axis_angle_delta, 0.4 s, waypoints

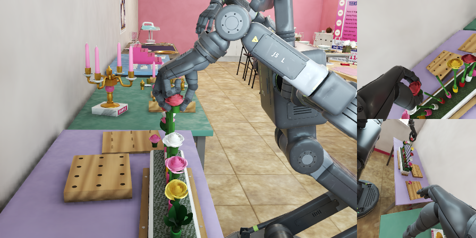R 289 -328 397, 0 0 -100, 50 86 0, 96, tips 15 -12 123, 21 106 124, 4 106 125, -13 107 122, -28 104 102. L 414 476 296, 6 -11 -99, -100 7 -7, 17, tips 15 -29 124, 24 -61 125, 7 -59 124, -10 -42 57, -22 -41 52. Base. Camera 385 1259 501, 2 -96 -29, -100 -3 3

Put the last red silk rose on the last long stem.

right rotation: -0.14 0.99 -0.02 0.1
left position: 0.0 -0.1 -1.5; rotation: 0.80 -0.05 0.60 0.1; gripper: 0.2; thumb: 0.0 -0.5 0.0; index: -0.1 0.3 0.0; middle: -0.1 0.2 0.0; ring: 0.0 0.0 0.0; little: 0.0 0.0 0.0
base: 0.0 0.0 0.0
